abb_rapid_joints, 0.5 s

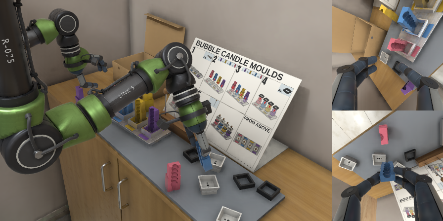R joints 11 -7 115 -40 -103 -73, 433 -366 152, 30 -9 -95, 53 84 9, 26, tips 0 -23 145, 12 21 147, -12 20 146. L joints -13 -6 112 7 -102 23, 509 129 149, 67 -1 -75, -73 -20 -65, 46, tips 0 32 146, 12 -31 146, -12 -31 146. Torso joints 837. Base. Camera -136 -716 678, 65 54 -54, 65 -76 3
T_ROB_R: MoveAbsJ [11.5,-7.3,114.8,-39.6,-102.6,-72.9], vmax, fine, tool0;
T_ROB_R: g_MoveTo 26.1;
T_ROB_R: Set_thumb [0.0,-22.5,145.0];
T_ROB_R: Set_index [11.5,21.1,146.6];
T_ROB_R: Set_middle [-11.5,20.3,146.3];
T_ROB_L: MoveAbsJ [-13.0,-5.7,111.9,6.9,-102.2,23.1], vmax, fine, tool0;
T_ROB_L: g_MoveTo 45.5;
T_ROB_L: Set_thumb [0.0,31.7,145.5];
T_ROB_L: Set_index [11.5,-30.8,146.4];
T_ROB_L: Set_middle [-11.5,-31.1,146.3];
Set_torso [837.2];
Set_base [0.0,0.0,0.0];

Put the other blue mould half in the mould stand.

T_ROB_R: MoveAbsJ [2.9,-16.1,122.5,-4.5,-108.6,-6.8], vmax, fine, tool0;
T_ROB_R: g_MoveTo 10.8;
T_ROB_R: Set_thumb [0.0,-14.1,142.8];
T_ROB_R: Set_index [11.5,14.1,144.5];
T_ROB_R: Set_middle [-11.5,15.2,145.3];
T_ROB_L: MoveAbsJ [-21.4,-9.4,113.1,-31.9,-99.9,-28.7], vmax, fine, tool0;
T_ROB_L: Set_index [11.5,-31.0,146.4];
T_ROB_L: Set_middle [-11.5,-31.5,146.1];
